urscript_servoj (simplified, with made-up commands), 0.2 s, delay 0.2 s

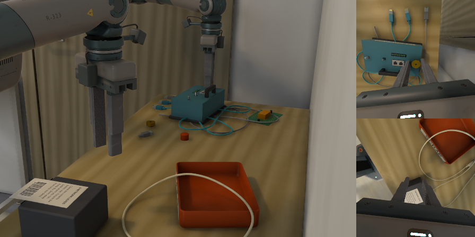R joints 92 40 -82 111 95 -98 8, 561 -186 142, -1 0 -100, 89 -46 -1, 42. L joints 109 71 -114 99 95 -84 -145, 551 519 87, 0 0 -100, -15 99 0, 35. Torso joints 682. Base. Camera 944 -843 466, -32 88 -34, 94 35 2
right: servoj([1.5973, 0.6993, -1.4240, 1.9309, 1.6510, -1.7181, 0.1480])
right: rq_move(172)
left: servoj([1.9094, 1.2424, -1.9823, 1.7238, 1.6609, -1.4650, -2.5368])
left: rq_move(186)
set_torso([0.682])
set_base([0.000, 0.000, 0.0000])

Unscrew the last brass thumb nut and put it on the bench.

left: servoj([1.9083, 1.2416, -1.9800, 1.7219, 1.6626, -1.4668, -2.5580])
left: rq_move(196)
set_base([0.000, 0.000, -0.0001])
